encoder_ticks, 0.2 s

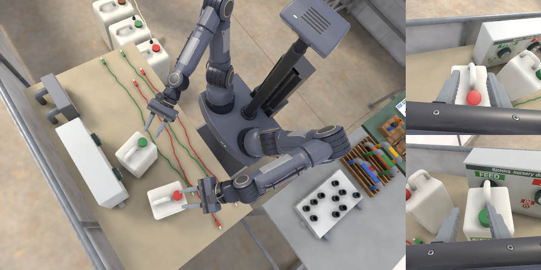R joints -29 2 -15 124 85 0 77, 491 -110 279, 79 37 -49, 40 -92 -6, 40. L joints -19 4 -16 100 15 32 145, 539 180 343, 69 -40 -60, -41 -90 13, 40. Torso joints 523. Base. Camera 650 204 1238, -31 -19 -93, -80 58 15
1723,2070,1880,3462,3019,2044,2922,40,1826,2091,1866,3191,2222,2407,3697,40,523,0,0,2048

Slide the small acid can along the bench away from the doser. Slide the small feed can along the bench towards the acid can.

1732,2082,1909,3441,3254,2001,2706,40,1801,2099,1863,3193,2150,2388,3775,40,523,0,0,2048
